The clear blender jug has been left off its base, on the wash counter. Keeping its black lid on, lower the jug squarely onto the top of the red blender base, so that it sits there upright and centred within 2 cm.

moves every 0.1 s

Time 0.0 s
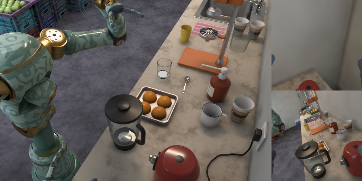C543 R474622321556507582577530444083t500451596i500549597e402652311 L500586419553507416415503447083t500550596i500451597e486638484

R499499501t500501500i500499500 L499499501
R501506505501501500500t500509500i500488500
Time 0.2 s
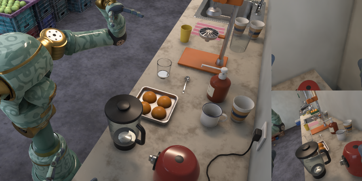C543 R475622321556507582577530444083t500451597i500548597e402652311 L500586419553507416416503447083t500550596i500451597e486638484

R504517513503502501500t500512500
R508528520504503503500t500511499i500490499
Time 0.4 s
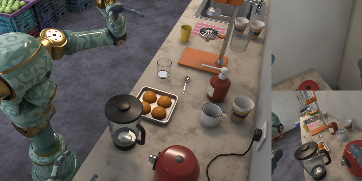C543 R476627324558506581576533444067t500460597i500538597e401654312 L500586419553507416416503447083t500550596i500451597e486638484

R511535525505503503500t500508499i500490499 L498500501
R512538528505503503500t500507500i500489500
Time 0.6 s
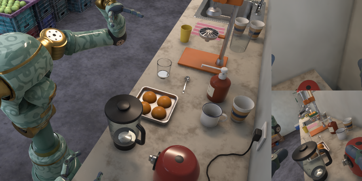C543 R479635330560504580574537443057t500465596i500533597e400659314 L500586419553507416415503447083t500550596i500451597e486638484

R513539530505503504500t500506500i500495500
R513538531505504504500t500505500i500495500
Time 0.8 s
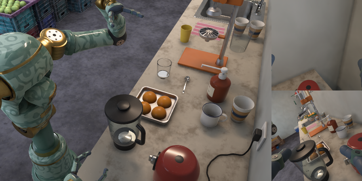C543 R482644336561502579571541443049t500469596i500529597e399664317 L500586419553507416416503447083t500550596i500451597e486638484

R512538531504504503500t500505500
R512537531504503503500t500505500i500482497
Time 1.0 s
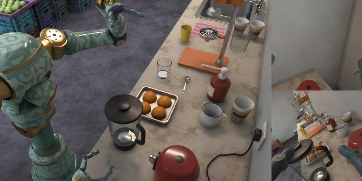C543 R485652343564501577569545443044t500472596i500527597e398669321 L500586419553507416416503447083t500550596i500451597e486638484

R513537531504503504500t500501500i500499500
R513536532504503504500t500501500
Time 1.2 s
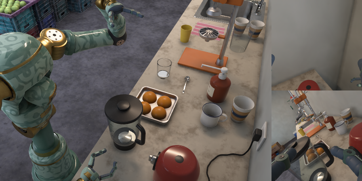C543 R489660350565501576566549443037t500473596i500521596e399674324 L500586419553507416416503447083t500550596i500451597e486638484

R513536533504503503500i500507501
R513536533504503503500
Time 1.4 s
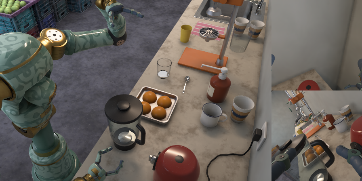C543 R491666355567500575564551443041t500473596i500525597e400678329 L500586419553507416416503447083t500550596i500451597e486638484

R513535533504502504500
R513535533503502504500
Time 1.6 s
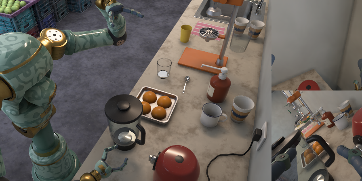C543 R495676364568500573561556443042t500473596i500526597e402682334 L500586419553507416416503447083t500550596i500451597e486638484

R514534533503503504500
R514533533504503504500
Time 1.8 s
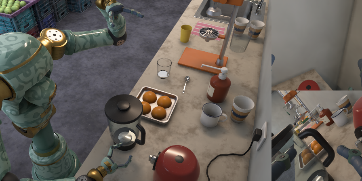C543 R499684371570500572558559443042t500473596i500526597e405685339 L500586419553507416416503447083t500550596i500451597e486638484

R515532533504503504500
R514527530503503503500
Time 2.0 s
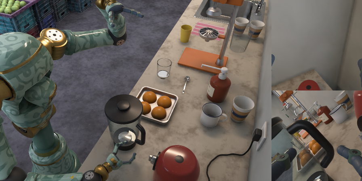C543 R503691378571500570555562444042t500473596i500526597e408688346 L500586419553507416416503447083t500550596i500451597e486638484

R512521524502502502500
R507513514502501502500
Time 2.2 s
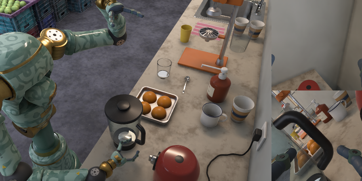C543 R505695383572500569554564444042t500473596i500526597e410689351 L500586419553507416416503447083t500550596i500451597e486638484

R502504505
hold
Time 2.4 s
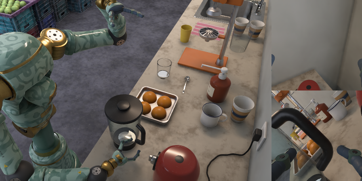C543 R506695384572500569553564445042t500473596i500526597e411689352 L500586419553507416416503447083t500550596i500451597e486638484

hold
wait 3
R498499498
